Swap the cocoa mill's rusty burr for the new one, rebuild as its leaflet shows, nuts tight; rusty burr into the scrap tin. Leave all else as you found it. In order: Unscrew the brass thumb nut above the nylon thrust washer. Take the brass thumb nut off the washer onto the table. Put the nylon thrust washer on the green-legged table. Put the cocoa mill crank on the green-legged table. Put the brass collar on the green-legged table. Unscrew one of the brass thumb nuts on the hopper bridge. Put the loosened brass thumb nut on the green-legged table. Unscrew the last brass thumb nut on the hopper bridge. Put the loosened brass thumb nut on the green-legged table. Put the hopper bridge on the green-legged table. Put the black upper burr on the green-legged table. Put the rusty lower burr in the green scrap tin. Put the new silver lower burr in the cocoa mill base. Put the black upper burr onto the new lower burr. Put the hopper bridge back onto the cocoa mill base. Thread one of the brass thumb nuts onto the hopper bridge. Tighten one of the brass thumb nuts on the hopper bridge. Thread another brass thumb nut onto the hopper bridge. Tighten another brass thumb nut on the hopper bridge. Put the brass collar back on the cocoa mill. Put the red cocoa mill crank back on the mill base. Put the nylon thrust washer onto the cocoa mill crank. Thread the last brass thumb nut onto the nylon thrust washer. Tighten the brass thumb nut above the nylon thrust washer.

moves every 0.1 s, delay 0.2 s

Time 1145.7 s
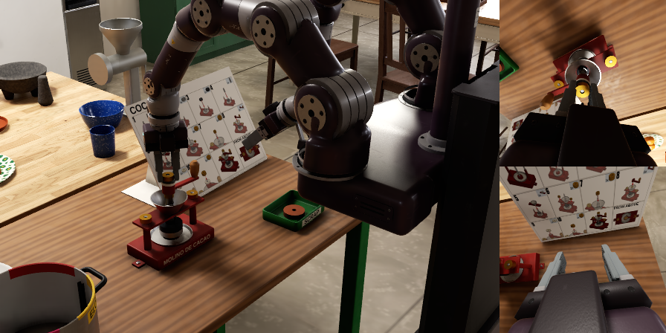C527 R503686652443570542559500581070e545578620 L452686594501600499401501486026e486578561

L501500500500555500500
L501500500500555500500
L501500499500555500500
L501500499500555500500
L501500499500554500500
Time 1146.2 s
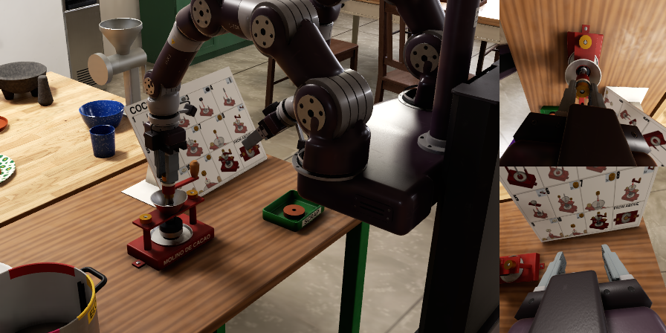C527 R503686652443570542559500581070e545578620 L452686594500600499439501579026e486578561

L502500499500554500500
L502500499500555500500
L502500499500555500500
L501500498500554500500
L501500498500554500500
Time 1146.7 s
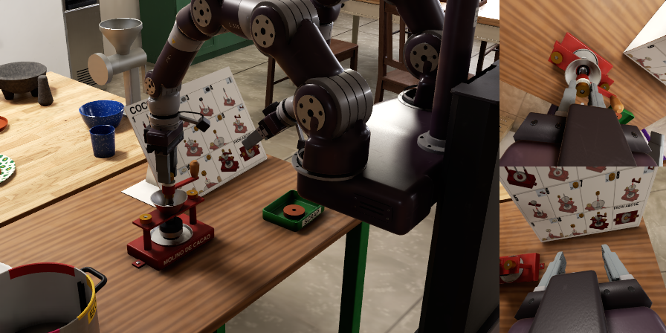C527 R503686652443570542559500581070e545578620 L452686595499600500539501592026e487577561

L501500498499554500500
L501500498499554500500
L501500498500554500500
L501500498500554500500
L500500498500554501500
